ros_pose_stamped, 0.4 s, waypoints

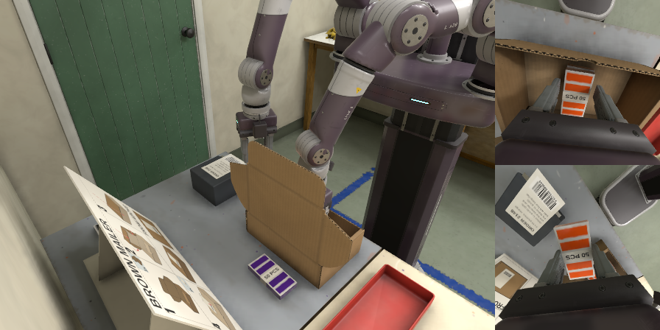R 456 -192 158, 0 0 -100, -87 49 0, 51. L 468 0 46, 0 0 -100, 1 100 0, 64. Base. Camera 960 357 643, -54 -62 -57, -74 67 -3
right_pose: {position: {x: 0.4556, y: -0.1920, z: 0.1579}, orientation: {x: -0.505, y: 0.863, z: -0.002, w: 0.000}}
right_gripper: {position: 0.0509}
left_pose: {position: {x: 0.4676, y: -0.0001, z: 0.0464}, orientation: {x: 0.003, y: 1.000, z: 0.002, w: 0.002}}
left_gripper: {position: 0.0639}
base: {forward: 0.0000, left: 0.0000, turn_left: 0.000}

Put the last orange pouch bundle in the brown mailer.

right_pose: {position: {x: 0.4742, y: -0.0989, z: 0.1296}, orientation: {x: -0.278, y: 0.960, z: -0.001, w: 0.003}}
right_gripper: {position: 0.0421}
left_pose: {position: {x: 0.4894, y: 0.0465, z: 0.1432}, orientation: {x: 0.238, y: 0.970, z: -0.026, w: 0.049}}
left_gripper: {position: 0.0580}
base: {forward: -0.0001, left: 0.0002, turn_left: 0.000}
